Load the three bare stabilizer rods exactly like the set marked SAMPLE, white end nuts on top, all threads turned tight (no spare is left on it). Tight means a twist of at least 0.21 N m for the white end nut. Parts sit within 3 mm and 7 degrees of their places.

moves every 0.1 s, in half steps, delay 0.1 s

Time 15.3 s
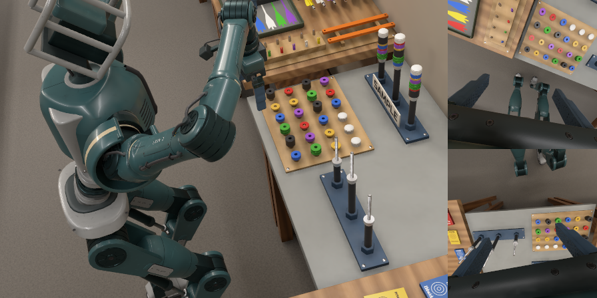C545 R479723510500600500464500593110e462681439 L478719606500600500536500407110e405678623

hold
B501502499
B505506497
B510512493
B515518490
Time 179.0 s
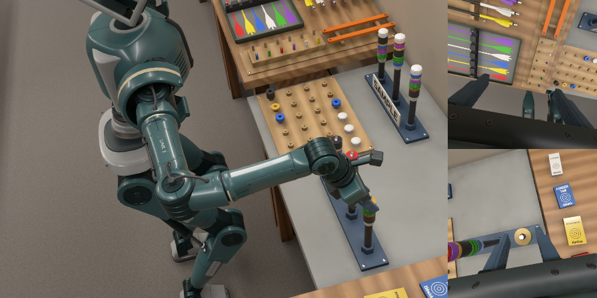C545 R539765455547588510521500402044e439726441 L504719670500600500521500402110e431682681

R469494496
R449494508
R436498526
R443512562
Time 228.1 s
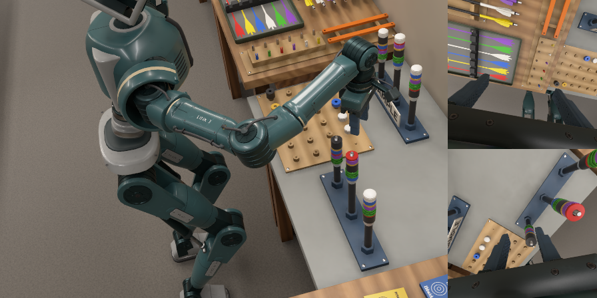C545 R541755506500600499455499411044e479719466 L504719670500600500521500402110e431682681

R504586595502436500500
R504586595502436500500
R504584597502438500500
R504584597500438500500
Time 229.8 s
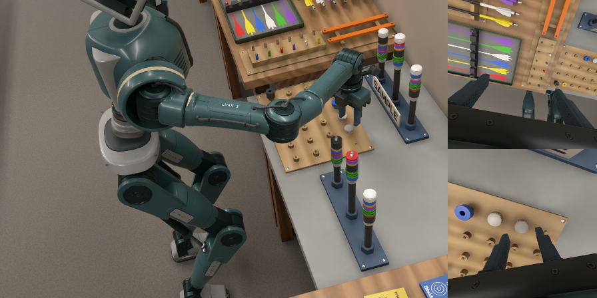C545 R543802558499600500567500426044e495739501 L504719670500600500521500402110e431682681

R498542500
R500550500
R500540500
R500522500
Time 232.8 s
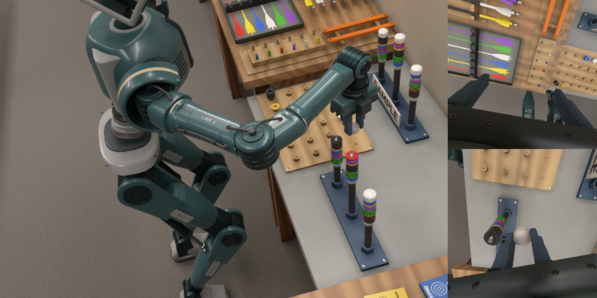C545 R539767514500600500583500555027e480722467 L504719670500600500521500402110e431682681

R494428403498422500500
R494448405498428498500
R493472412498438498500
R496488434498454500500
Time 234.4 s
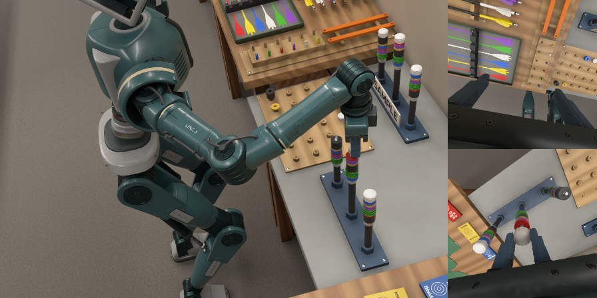C545 R534750481500600500510500600027e468719455 L504719670500600500521500402110e431682681

R496506501
R500508500
R500508500
R500508500
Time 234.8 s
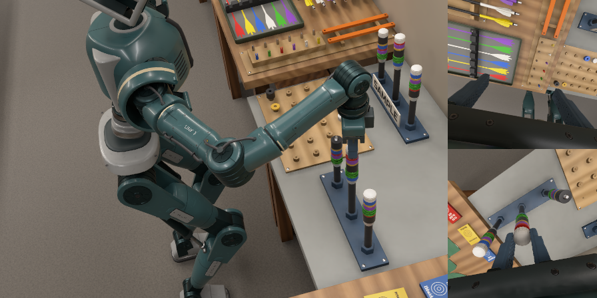C545 R533751481500600500510500600027e467720455 L504719670500600500521500402110e431682681

R500508500
R500506500
R500500500
hold
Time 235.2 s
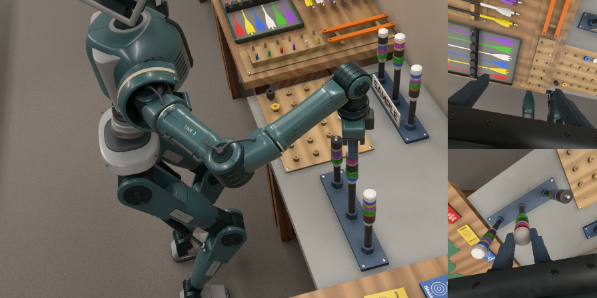C545 R533752481500600500510500600027e467720454 L504719670500600500521500402110e431682681

hold
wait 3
R500500500500508500500
R500500498500544500500
R500502498500582500500
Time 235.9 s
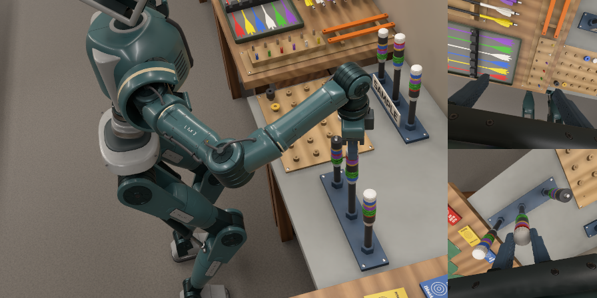C545 R533752481500600500516500599027e467720454 L504719670500600500521500402110e431682681

R500502498500598500500
R500502498500602502500
R500502498500604502500
R500502498500604500500
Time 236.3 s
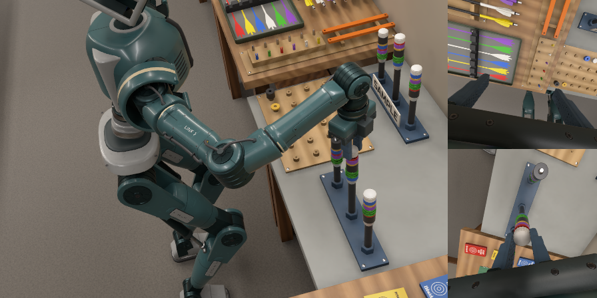C545 R533752481500600500578500563027e467721454 L504719670500600500521500402110e431682681

R500502498500604500500
R500502498502604500500e495494497
R500502498502604500500
R500502498500604502500
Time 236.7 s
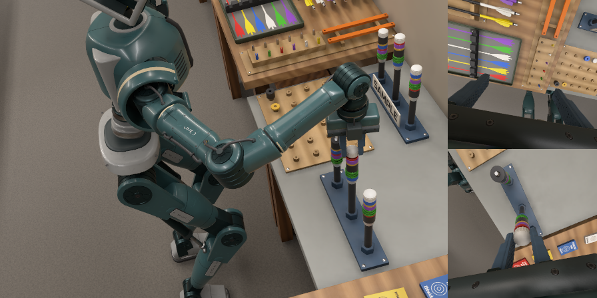C545 R533752481500600500600500500027e466721454 L504719670500600500521500402110e431682681

R500502498500604502500
R500502498500604500500
R500500498500604502500
R500500498500602502500
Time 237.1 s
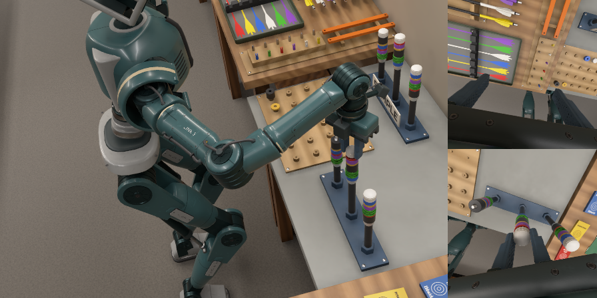C545 R533752481500600500564500423027e466721454 L504719670500600500521500402110e431682681

R500500498500604500500
R500500498502604500500
R500500498502604502500e500494500
R500500498502604502500
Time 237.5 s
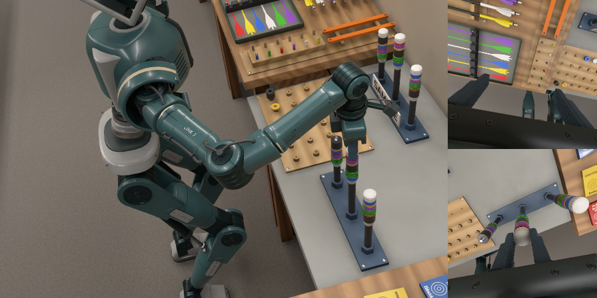C545 R533752481500600500492500400027e466721454 L504719670500600500521500402110e431682681

R500500498502604502500
R500500498502604502500
R500500498500604500500
R500500498500604500500
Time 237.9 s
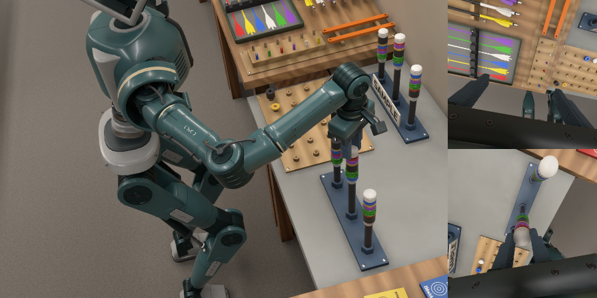C545 R533752481500600500424500435027e466721454 L504719670500600500521500402110e431682681

R500500498502604500500
R500500498502604502500e500494500
R500500498502604502500
R500500498500604500500
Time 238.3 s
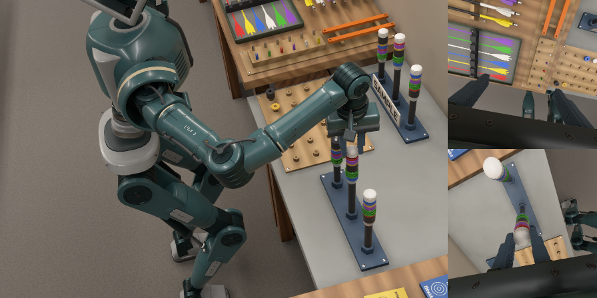C545 R533752482500600500400500496027e467721454 L504719670500600500521500402110e431682681

R500500498500604502500
R500500498500596502500
R500500498500560500500
R500500498500522502500
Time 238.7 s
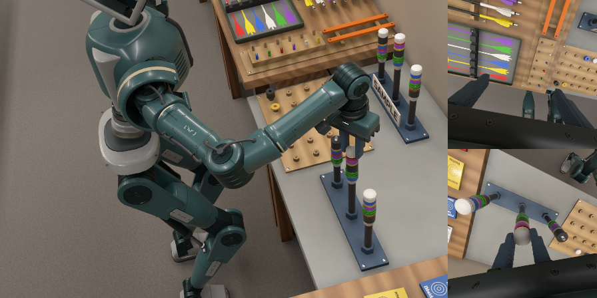C545 R533752481500600500429500570027e467721454 L504719670500600500521500402110e431682681

hold
hold
R498500498500490500510
R498500498500476500500
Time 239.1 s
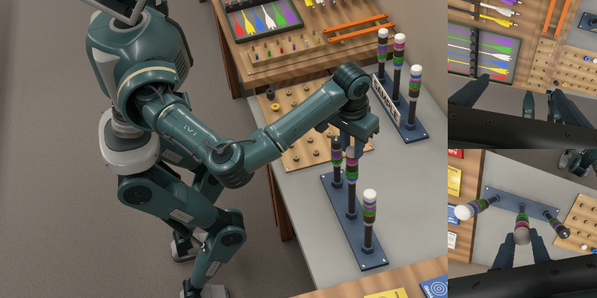C545 R533752481500600500432500573026e467721454 L504719670500600500521500402110e431682681

R500500500500442500500
R500500502500410500500
R500500500498396500500
R500500500498394500500e498494500
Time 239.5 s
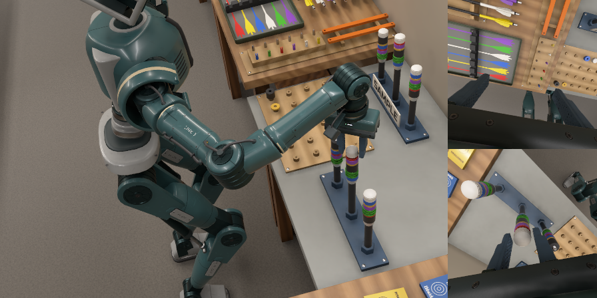C545 R533753481500600500405500532036e467721454 L504719670500600500521500402110e431682681

R500500500500394500500
R500500500500394498500
R500500500500392498500
R500500500500394500500
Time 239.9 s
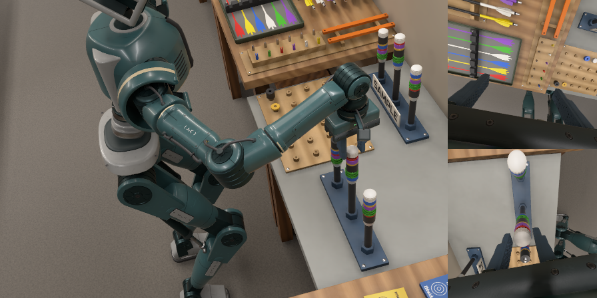C545 R533753481500600500411500454036e467720454 L504719670500600500521500402110e431682681

R500500500500394500500
R500500500500394498500
R500500498500392498500
R500500498500394498500e498494498
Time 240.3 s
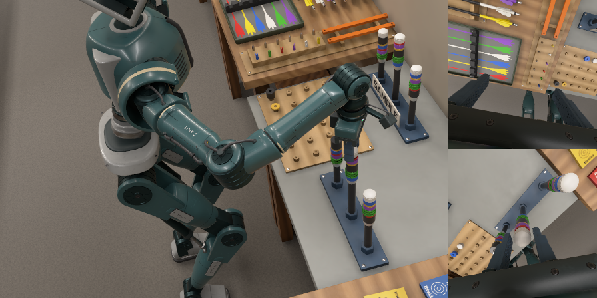C545 R533752481500600500470500404036e467721454 L504719670500600500521500402110e431682681

R500500500498394500500
R500500500498394500500
R500500500500394498500
R500500500500394498500
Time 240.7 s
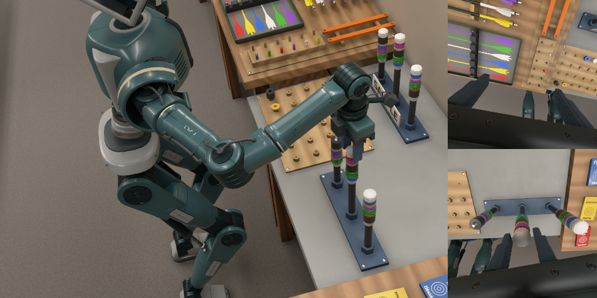C545 R533753481500600500539500408036e467720454 L504719670500600500521500402110e431682681

R500500500500394500500
R500500500500394500500
R500500500500394500500
R500500500500394500500
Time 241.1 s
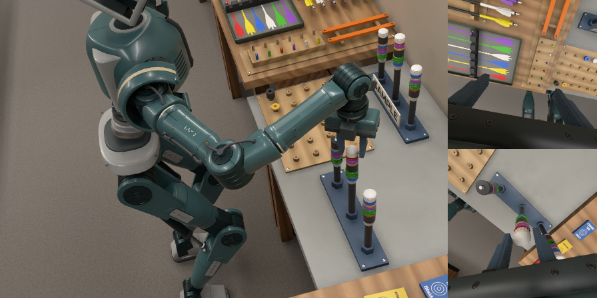C545 R533753481500600500596500473036e467721454 L504719670500600500521500402110e431682681

R500500500500394500500e496494499
R500500500500394498500
R500498500500394498500
R500500500498392500500
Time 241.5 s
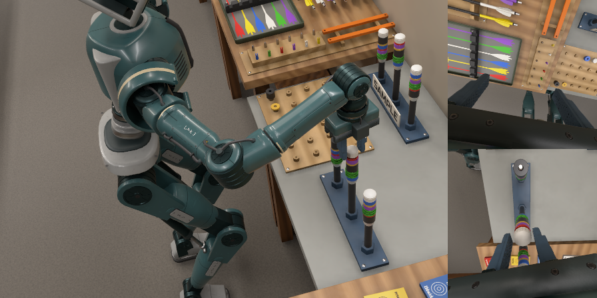C545 R533752481500600500587500550036e466720454 L504719670500600500521500402110e431682681

R500502500498394500500
R500500500500394500500
R500500500500394500500
R500500500500404498478
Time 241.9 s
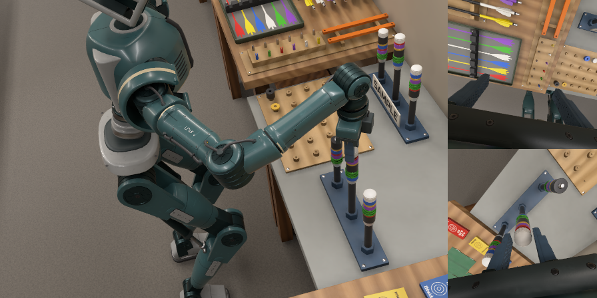C545 R533752481500600500535500594036e467721454 L504719670500600500521500402110e431682681

R500500500500456498500
R500500500500514500500
R500500498500562502500
R500500498500590502500e500496500
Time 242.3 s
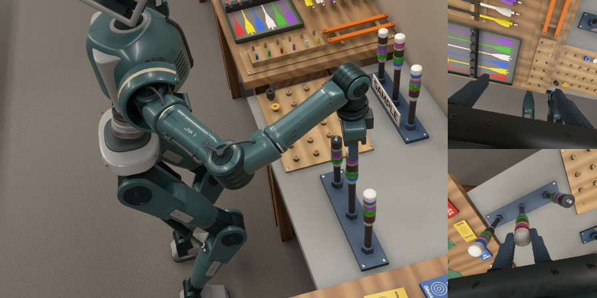C545 R533753481500600500507500600027e467721454 L504719670500600500521500402110e431682681

R500500498500604500500
R500500498500608500500
R500500498500606502500
R500500498502606502500
